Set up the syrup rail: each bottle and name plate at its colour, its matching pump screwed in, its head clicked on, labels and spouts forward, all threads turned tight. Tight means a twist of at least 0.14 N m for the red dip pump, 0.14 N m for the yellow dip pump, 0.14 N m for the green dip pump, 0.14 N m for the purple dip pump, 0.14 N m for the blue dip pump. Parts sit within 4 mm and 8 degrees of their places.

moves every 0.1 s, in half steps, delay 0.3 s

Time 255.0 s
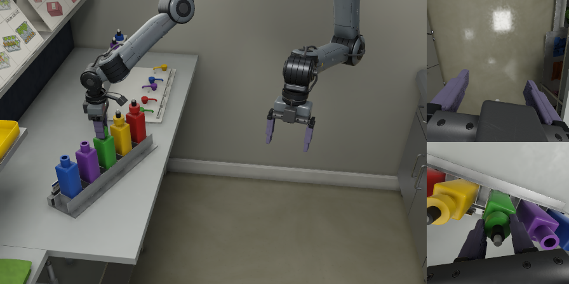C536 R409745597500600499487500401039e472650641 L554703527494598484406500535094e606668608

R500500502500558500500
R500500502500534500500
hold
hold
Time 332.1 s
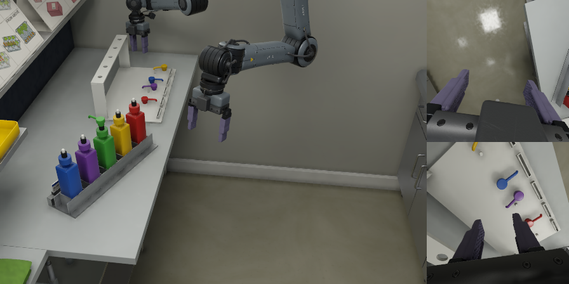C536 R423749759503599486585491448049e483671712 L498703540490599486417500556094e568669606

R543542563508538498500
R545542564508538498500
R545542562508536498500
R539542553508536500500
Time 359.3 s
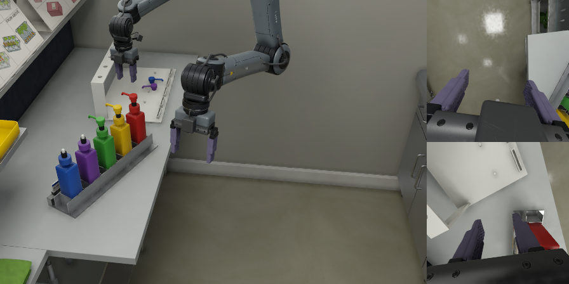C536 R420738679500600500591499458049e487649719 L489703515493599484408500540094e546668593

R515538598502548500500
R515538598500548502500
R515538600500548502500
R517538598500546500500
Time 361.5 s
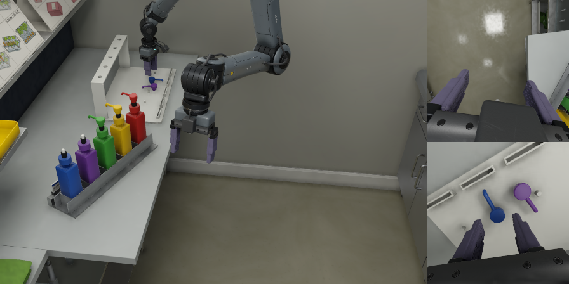C536 R433774759500600500464500407049e475654719 L489703515493599484408500540094e546668593

R502542500
R500532500
R500520502
R500510500
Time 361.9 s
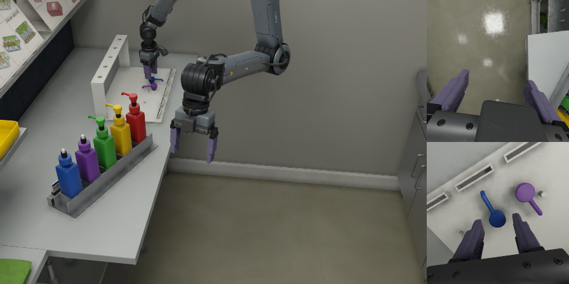C536 R432780759500600500462500407049e469656720 L489703515493599484408500540094e546668593

hold
hold
R500500498500500500460
R502500500500500500460
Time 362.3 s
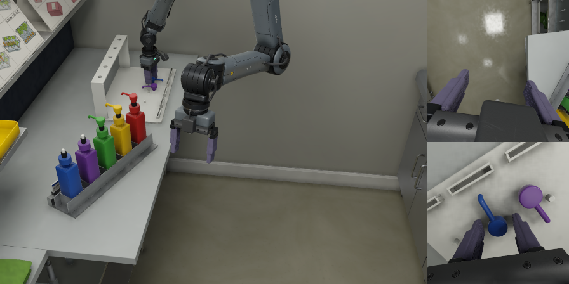C536 R432785759500600500462500407049e462658720 L489703515493599484408500540094e546668593

R502500500500500500460
R500500500500500500460
R500500500500500500470
hold
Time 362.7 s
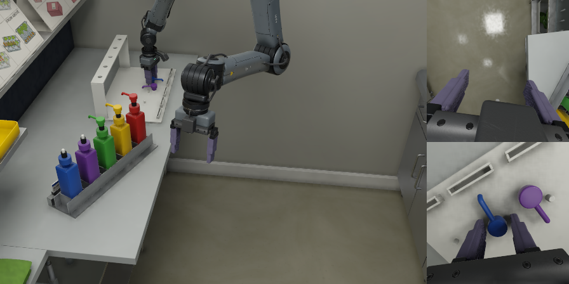C536 R433785759501600500462500407035e463658720 L489703515493599484408500540094e546668593

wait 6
R500500502
hold
hold
R500484500500496500500
R498468496500490500500
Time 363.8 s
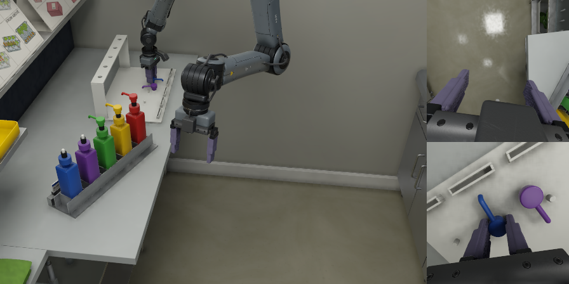C536 R433785759501600500462500407029e462658720 L489703515493599484408500540094e546668593

R496462484500480500500
R492462466500468500500
R485462446498462500500
R479462430498462500500e550490481
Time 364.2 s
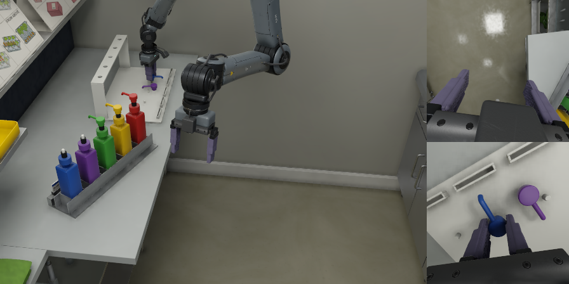C536 R432781758501600500468500405029e467656720 L489703515493599484408500540094e546668593

R475464414500464500500
R475466404500464500500
R473466402498464500500
R471466400498466500500
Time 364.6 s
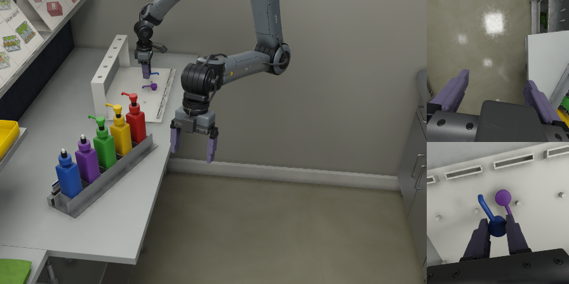C536 R429772746501600500495500400029e479654718 L489703515493599484408500540094e546669593

R471466398498468500500
R473468398500468500500
R473468402500468500500
R471468402498468500500
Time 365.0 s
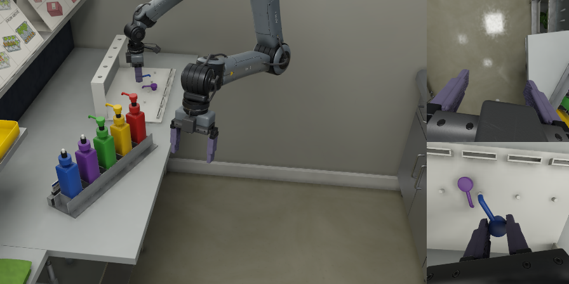C536 R422764724501600500521500402029e486652715 L489703515493599484408500540094e546669593

R471466400498466500500
R471466400500466500500
R473466402500466500500
R471466400500466500500
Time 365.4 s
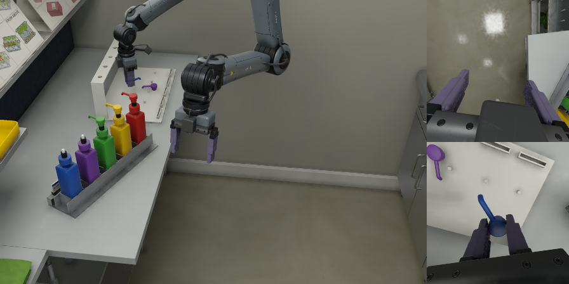C536 R416757702501600500545500411029e487652713 L489703515493599484408500540094e546669593

R471466400500466500500
R471466400498466500500
R473466400498466500500
R473466400500464500500
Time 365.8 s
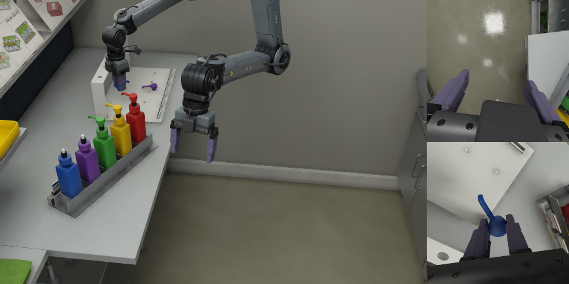C536 R410749680500600500567500425029e482655712 L489703515493599484408500540094e546669593

R473466400500464500500
R473466400500466498500
R475468400500466498500
R473468398500464500500
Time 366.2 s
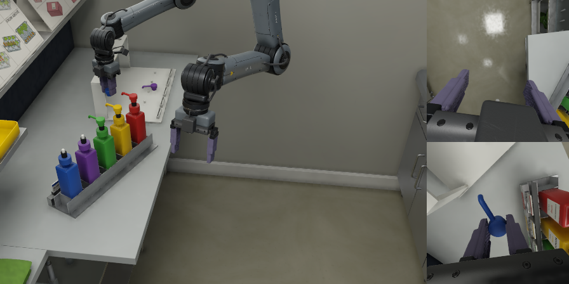C536 R404742658500600500584500446029e473661706 L489703515493598484408500540094e546669593

R473470398500464500500
R475470398500466500500
R479472396500468500500
R479476396500468500500
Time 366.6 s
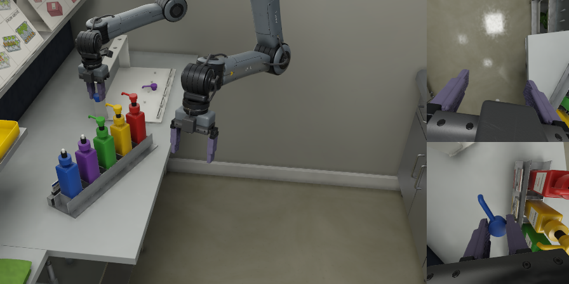C536 R398734636500600500596500471029e464668691 L489703515493598484408500540094e546669593

R479478394498466500500
R481480394498466500500
R483482394500468500500
R485484394500468500500
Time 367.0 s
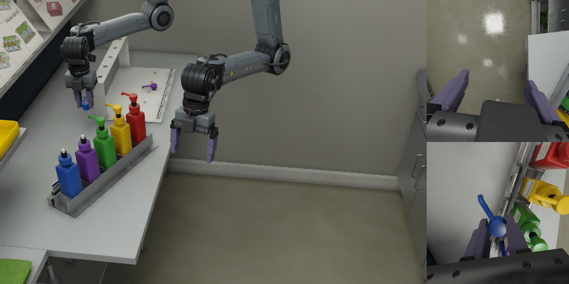C536 R393729613500600500600500496029e452671675 L489703515493598484408500540094e546669593

R487488394498468500500
R487492394498466500500
R487496396498466500500
R489500402498464500500
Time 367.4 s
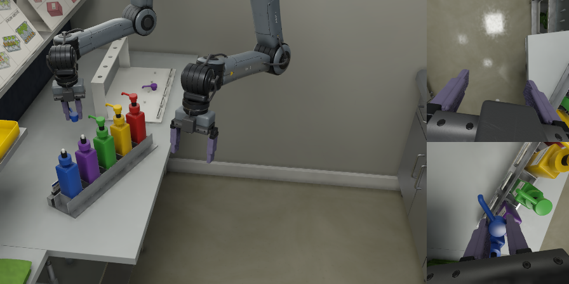C536 R389725589501600500598499521029e439668660 L489703515493598484408500540094e546669593

R493506420498462500500
R495512438498464500500
R495516462498470500500
R498516482500474500500
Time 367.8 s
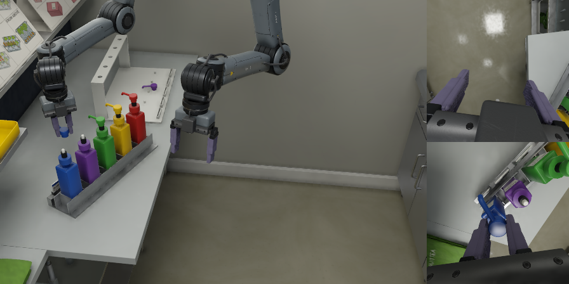C536 R386725567500600500588500547029e423660645 L489703515493598484408500540094e546669593

R500510496
R500502498498496500500
hold
hold
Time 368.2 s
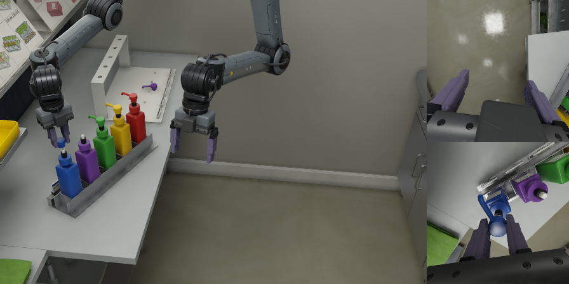C536 R386728560500600500576499565029e415653638 L489703515493598484409500540094e546669593

R504508500502500500500
R506518500
R504520500
R502518500
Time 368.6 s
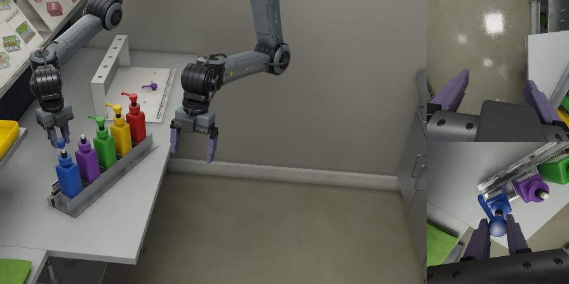C536 R386728560500600500576500565029e414653638 L489703515493599484408500540094e546669593

R500518500
R500522502
R502524504
R502526504
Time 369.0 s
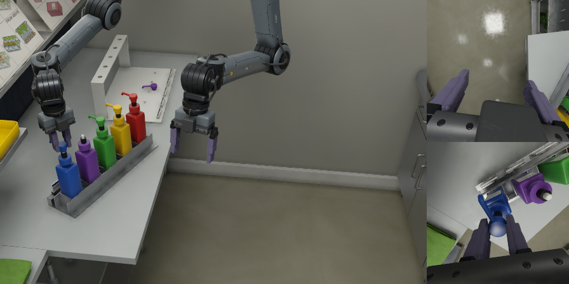C536 R386732560500600500576500565029e414652637 L488703515493598484408500540094e546669593

R502522504
R504520506500500500500
R506514508
R506506508
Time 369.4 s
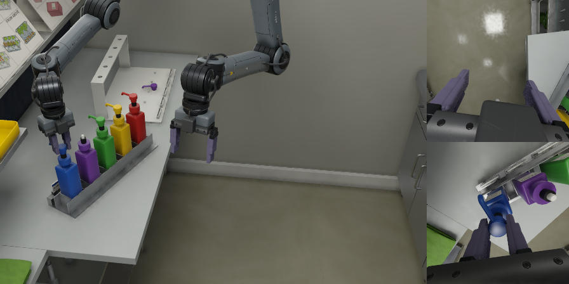C536 R386733559500600500575500566029e413651636 L488703515493598484408500540094e546668593

R504500506
R502494502
R500490500
R500488500
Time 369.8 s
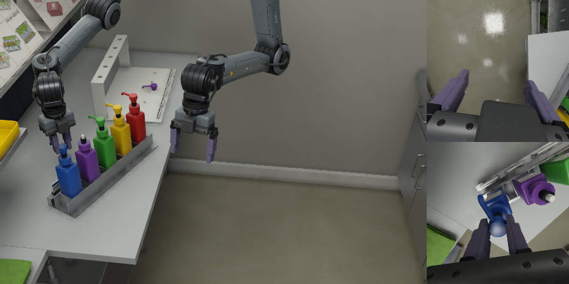C536 R386733560500600500575500566029e413652637 L489703515493599484408500540094e546669593

hold
hold
R498496498
hold
